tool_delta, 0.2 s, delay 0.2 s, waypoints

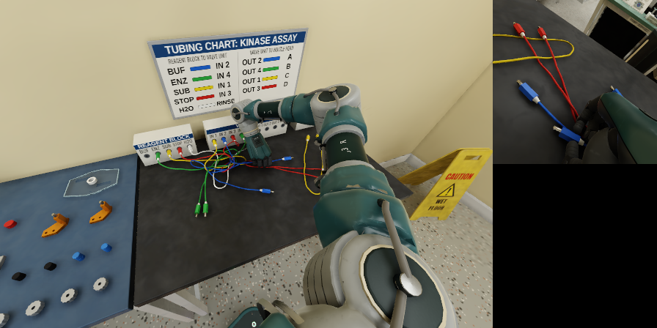R 71 528 512, 12 98 13, 43 7 -90, 4, tips 18 31 107, 19 58 108, 6 43 74, -10 41 66, -21 39 60. Base. Head -41 46. Camera 527, 0 72 69, 100 0 0

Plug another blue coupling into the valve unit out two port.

R500500500500501500496t500505498i501497498m500500497r500500499l500500499 B500500500
